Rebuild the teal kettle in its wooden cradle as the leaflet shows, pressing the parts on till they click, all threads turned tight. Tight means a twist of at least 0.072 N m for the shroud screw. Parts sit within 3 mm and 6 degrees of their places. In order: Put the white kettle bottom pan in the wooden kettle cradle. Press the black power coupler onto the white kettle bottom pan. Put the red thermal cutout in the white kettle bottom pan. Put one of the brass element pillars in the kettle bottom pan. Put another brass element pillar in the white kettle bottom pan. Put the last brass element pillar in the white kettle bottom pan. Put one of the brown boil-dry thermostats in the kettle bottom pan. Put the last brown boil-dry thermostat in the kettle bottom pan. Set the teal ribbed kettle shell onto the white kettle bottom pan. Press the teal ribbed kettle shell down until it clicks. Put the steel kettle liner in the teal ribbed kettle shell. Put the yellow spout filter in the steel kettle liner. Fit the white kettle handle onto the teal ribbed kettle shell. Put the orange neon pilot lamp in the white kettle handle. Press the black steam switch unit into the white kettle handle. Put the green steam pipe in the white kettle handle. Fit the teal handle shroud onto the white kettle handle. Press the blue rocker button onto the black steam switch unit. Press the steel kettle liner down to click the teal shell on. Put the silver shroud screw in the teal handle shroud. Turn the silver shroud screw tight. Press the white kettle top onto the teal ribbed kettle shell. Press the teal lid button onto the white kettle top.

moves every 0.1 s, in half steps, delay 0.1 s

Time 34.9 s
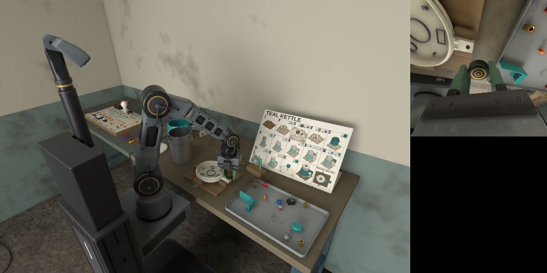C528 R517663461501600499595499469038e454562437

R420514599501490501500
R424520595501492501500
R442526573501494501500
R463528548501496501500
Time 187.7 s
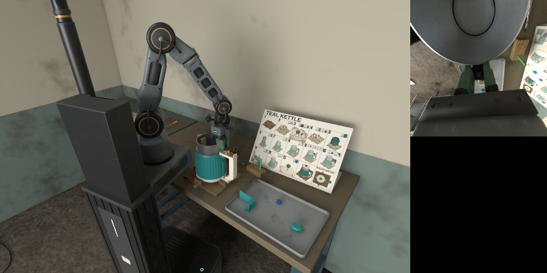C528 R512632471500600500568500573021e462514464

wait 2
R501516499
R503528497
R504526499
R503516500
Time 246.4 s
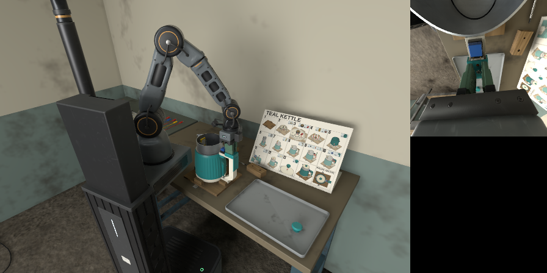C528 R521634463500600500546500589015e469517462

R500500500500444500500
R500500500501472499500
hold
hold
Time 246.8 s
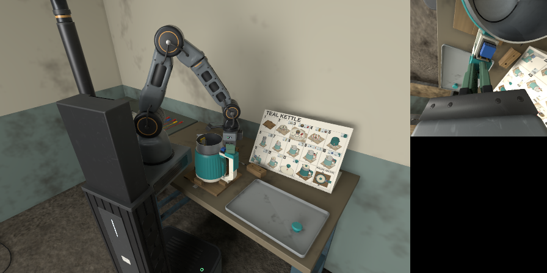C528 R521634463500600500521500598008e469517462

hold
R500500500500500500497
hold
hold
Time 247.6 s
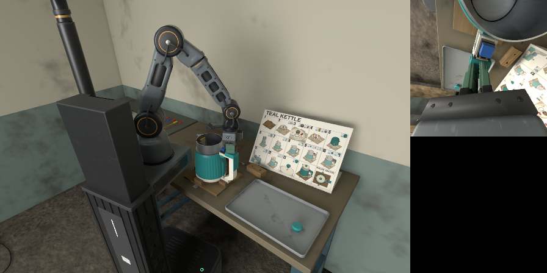C528 R521634463500600500529500596008e469517461

R500500500500598500500
R500500500499612501500
R500500500499616501500
R499500499500616500500
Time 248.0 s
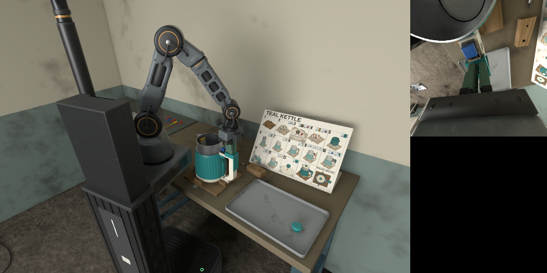C528 R521634464500600500590500545008e469517462

R499500499500616500500
R500500500501616501500
R500500500501616501500
R500500500500616500500
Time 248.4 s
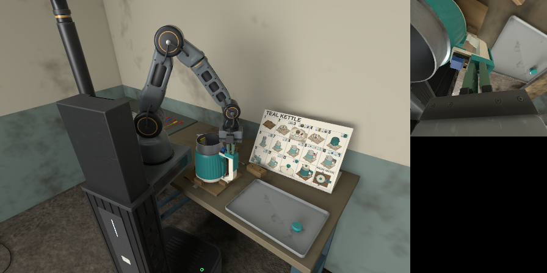C528 R521634463500600500596500472008e469517462

R499500501500616500500
R499500501501614501500
R499500501501614501500
R499500501500616500500
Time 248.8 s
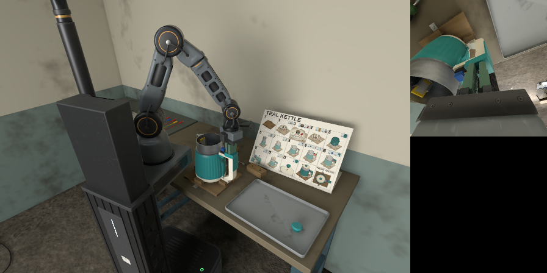C528 R521634463500600500543500410008e469517462

R499500501500616500500
R499500501501616501500
R500500500501616501500
R500500500501616501500
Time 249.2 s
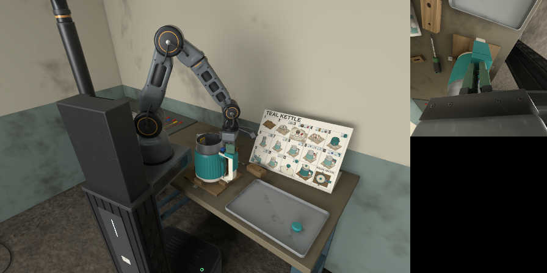C528 R521634463500600500461500408008e469517462

R499500501500616500500
R499500501500616500500
R500500500500616500500
R500500500501616501500
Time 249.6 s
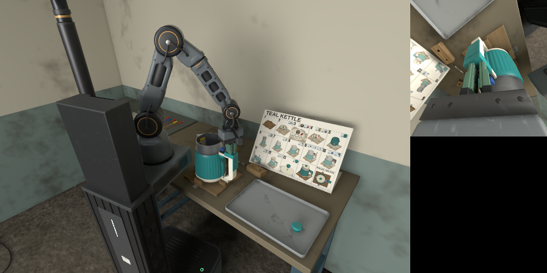C528 R521634463500600500405500468008e469517462

R501500501501616501500
R501500501500616500500
R501500501500616500500
R500500500500616500500
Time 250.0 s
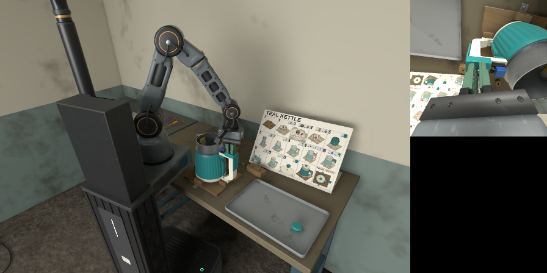C528 R521634463500600500419500559008e469517462

R500500500500610500500
R500500500500584500500
R500500500500552500507
R500500500500510500500
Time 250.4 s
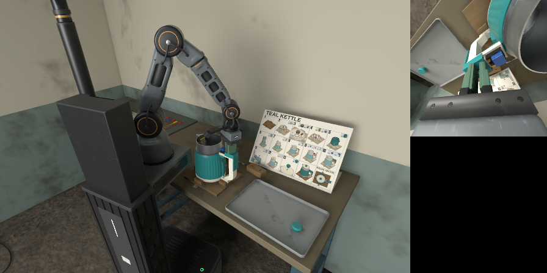C528 R520634463500600500466500594008e469517462

R501498499500472500500
R501498499500432500500
R500498500500402500500
R500498500500388500500
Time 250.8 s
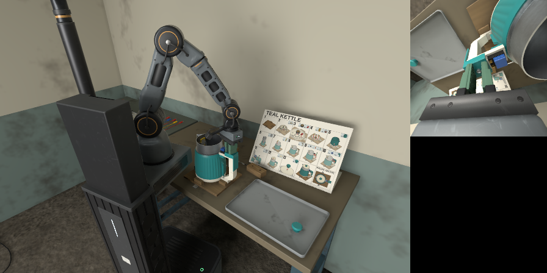C528 R521634463500600500440500580015e469517462

R500500500500384500500
R500500500500384500500
R500500500500384500500
R500500500500384500500
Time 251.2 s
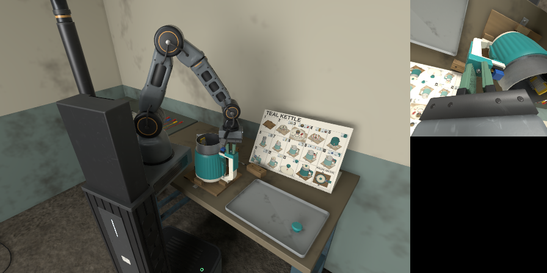C528 R521634463500600500400500508015e469517462

R500500500500384500500
R500500500500384500500
R500500500500386500500
R500500500500386500500
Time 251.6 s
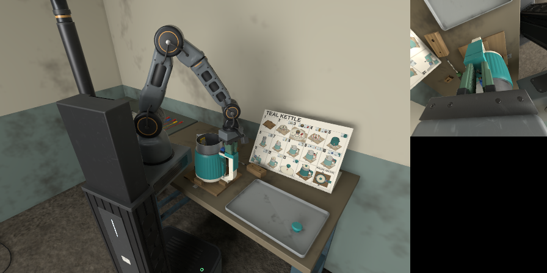C528 R521634463500600500428500431015e469517462

R500500500500384500500
R500500500500384500500
R500500500500384500500
R500500500501384499500
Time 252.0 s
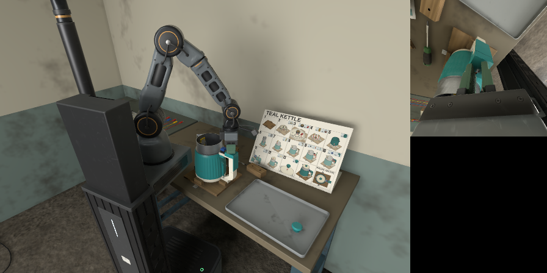C528 R521634463500600500504500400015e469517462

R500500500501384499500
R500500500499384499500
R500500500499384499500
R500500500500384500500
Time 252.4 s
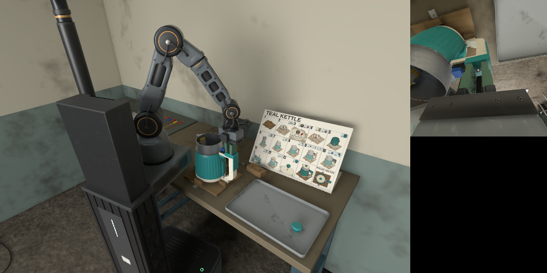C528 R521634463500600500584500446015e469517462

R500500500500384500500
R500500500500386500500
R500500500499384499500
R500500500499384499500
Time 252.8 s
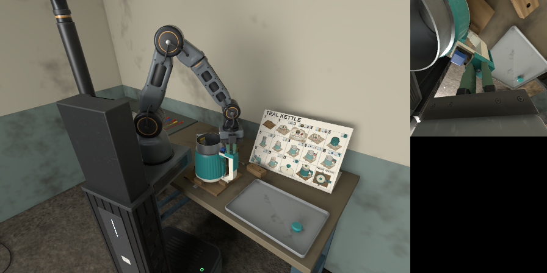C528 R521634463500600500596500527015e469517462

R500500500500384500500
R500500500500384500500
R500500500500390500493
R500500500500416500500
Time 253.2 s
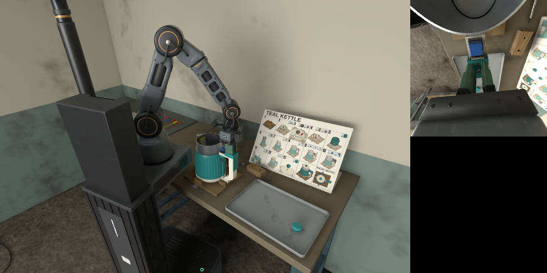C528 R521634463500600500553500585015e469517462

R500500500500446500500
R500500500500472500500
hold
hold
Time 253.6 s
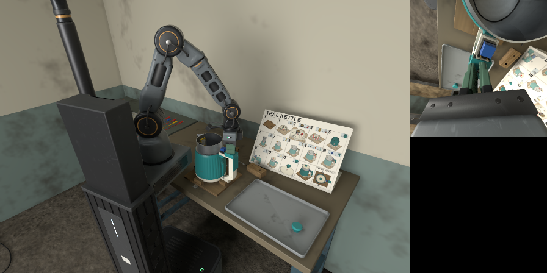C528 R521634463500600500521500598008e469517462

hold
R500500500500502500497
hold
hold
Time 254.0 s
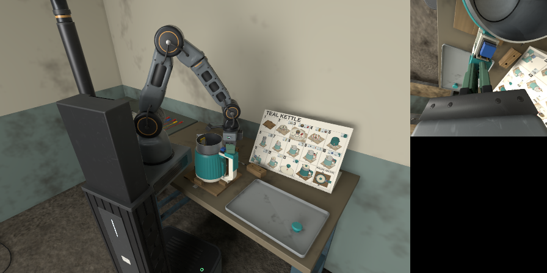C528 R521634463500600500521500598008e469517462

hold
R500500500500516500500
R500500500500538500500
R500500500500570500500
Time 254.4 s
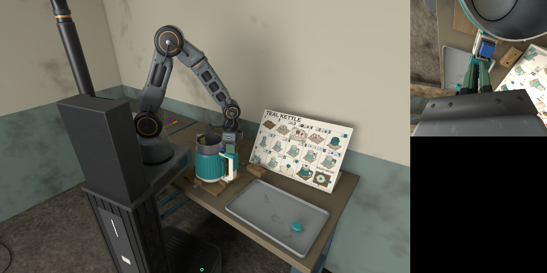C528 R521634463500600500529500596008e469517462

R500500500500598500500
R500500500500612500500
R500500500500616500500
R500500500500616500500
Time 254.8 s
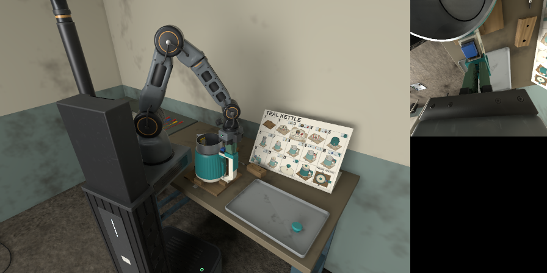C528 R521634463500600500584500554008e469517462

R500500500500616500500
R500500500500616500500
R500500500500616500500
R500500500501616501500
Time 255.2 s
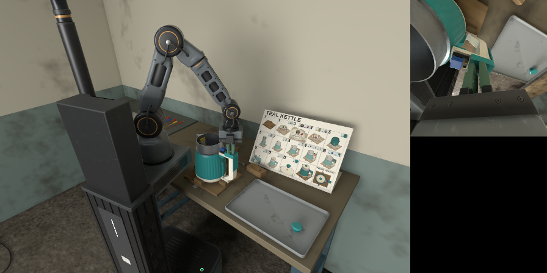C528 R521634463500600500596500472008e469517462

R500500500501616501500
R500500500500616500500
R500500500500614500500
R500500500500614500500
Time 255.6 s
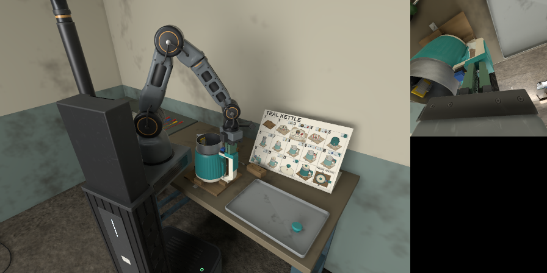C528 R521634463500600500543500410008e469517462

R500500500500616500500
R500500500500616500500
R500500500501616501500
R500500500501616501500
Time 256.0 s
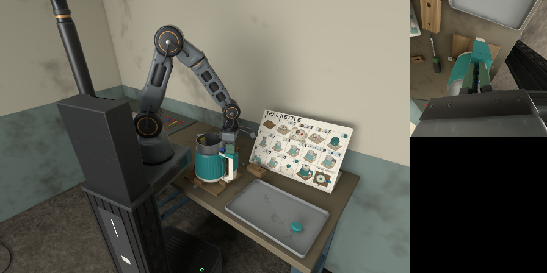C528 R521634463500600500461500408008e469517462

R500500500500616500500
R500500500500616500500
R500500500500616500500
R500500500500616500500
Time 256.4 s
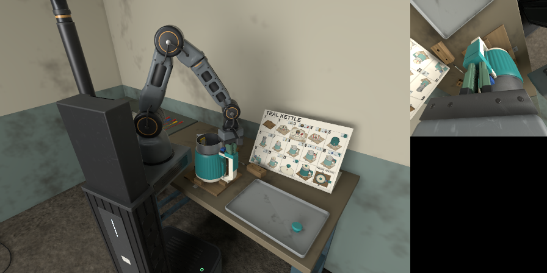C528 R521634463500600500405500468008e469517462

R500500500500616500500
R500500500500616500500
R500500500501616501500
R500500500501616501500
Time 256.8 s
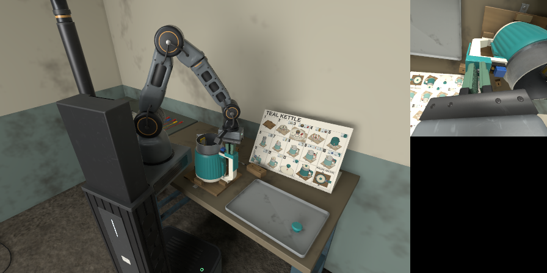C528 R521634463500600500414500550008e469517462

R500500500500610500500
R500500500500584500500
R500500500500552500507
R500500500500512500500
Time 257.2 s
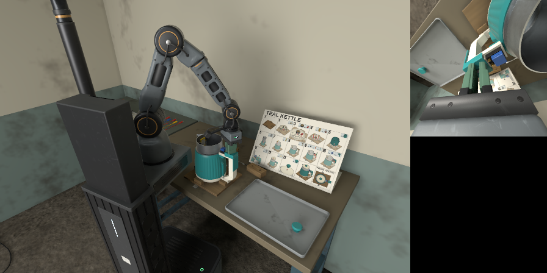C528 R521634463500600500466500594008e469517461

R500498500500472500500
R500498500500430500500
R500498500500400500500
R500500500500388500500
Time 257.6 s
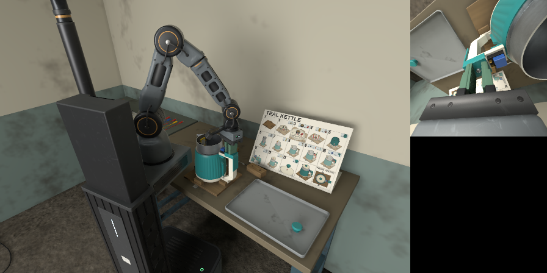C528 R521634463500600500440500580015e469517461

R500500500500384500500
R500500500500384500500
R500500500499384499500
R500500500500386500500
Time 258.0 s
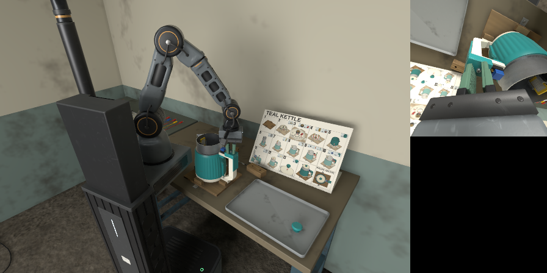C528 R521634463500600500400500508015e469517461

R500500500500386500500
R500500500500384500500
R500500500500384500500
R500500500500384500500
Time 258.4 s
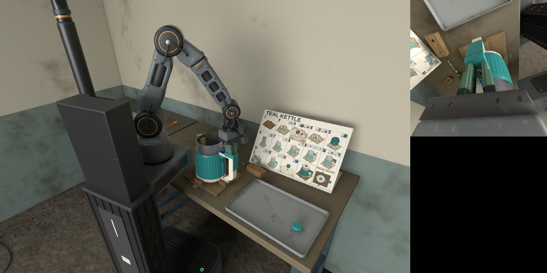C528 R521634463500600500428500431015e469517462

R500500500500384500500
R500500500500384500500
R500500500500384500500
R500500500500386500500
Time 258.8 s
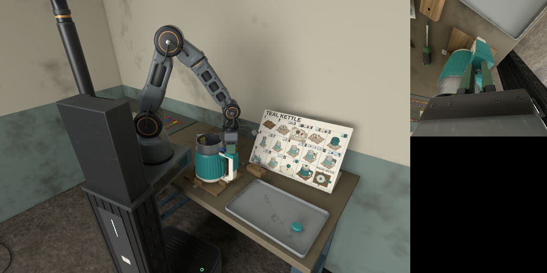C528 R521634463500600500505500400015e469517462

R500500500500386500500
R500498500500384500500
R500498500501384499500
R500500500501384499500
